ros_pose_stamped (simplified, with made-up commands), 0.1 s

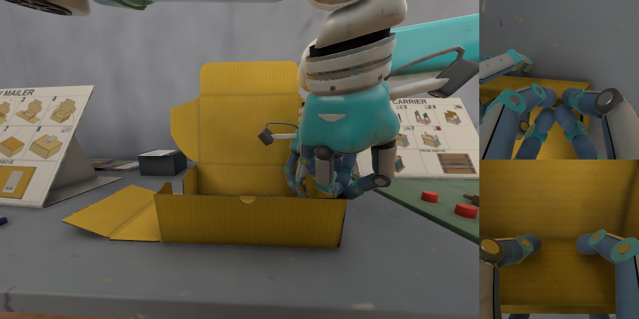R 452 -137 41, 0 -3 -100, 68 -73 3, 45, tips 0 -29 123, 29 0 123, 0 29 123, -29 0 123. L 367 -128 86, 35 -28 -89, -76 -64 -9, 12, tips 0 13 123, 12 0 123, 0 -13 123, -3 0 118. Base. Head 0 12. Camera 170 0 163, 98 0 -21, 0 -100 0
right_pose: {position: {x: 0.4520, y: -0.1365, z: 0.0407}, orientation: {x: 0.931, y: 0.366, z: -0.003, w: 0.015}}
right_gripper: {position: 0.0449}
right_thumb: {thumb_x: 0.0000, thumb_y: -0.0295, thumb_z: 0.1229}
right_index: {index_x: 0.0286, index_y: 0.0000, index_z: 0.1231}
right_middle: {middle_x: 0.0000, middle_y: 0.0288, middle_z: 0.1227}
right_ring: {ring_x: -0.0287, ring_y: 0.0000, ring_z: 0.1232}
left_pose: {position: {x: 0.3667, y: -0.1276, z: 0.0861}, orientation: {x: 0.879, y: -0.419, z: 0.223, w: 0.054}}
left_gripper: {position: 0.0125}
left_thumb: {thumb_x: 0.0000, thumb_y: 0.0130, thumb_z: 0.1234}
left_index: {index_x: 0.0125, index_y: 0.0000, index_z: 0.1230}
left_middle: {middle_x: 0.0000, middle_y: -0.0129, middle_z: 0.1230}
left_ring: {ring_x: -0.0031, ring_y: 0.0000, ring_z: 0.1182}
base: {forward: 0.0000, left: 0.0000, turn_left: 0.000}
head: {pan: -0.001, tilt: 0.208}

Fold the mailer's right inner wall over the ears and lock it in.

right_pose: {position: {x: 0.4540, y: -0.1372, z: 0.0703}, orientation: {x: 0.932, y: 0.361, z: -0.001, w: 0.008}}
right_gripper: {position: 0.0424}
right_thumb: {thumb_x: 0.0000, thumb_y: -0.0276, thumb_z: 0.1237}
right_index: {index_x: 0.0281, index_y: 0.0000, index_z: 0.1236}
right_middle: {middle_x: 0.0000, middle_y: 0.0278, middle_z: 0.1232}
right_ring: {ring_x: -0.0276, ring_y: 0.0000, ring_z: 0.1233}
left_pose: {position: {x: 0.3695, y: -0.1258, z: 0.0721}, orientation: {x: 0.880, y: -0.419, z: 0.217, w: 0.048}}
left_gripper: {position: 0.0120}
left_thumb: {thumb_x: 0.0000, thumb_y: 0.0121, thumb_z: 0.1228}
left_index: {index_x: 0.0131, index_y: 0.0000, index_z: 0.1236}
left_middle: {middle_x: 0.0000, middle_y: -0.0132, middle_z: 0.1235}
left_ring: {ring_x: -0.0476, ring_y: 0.0000, ring_z: 0.1293}
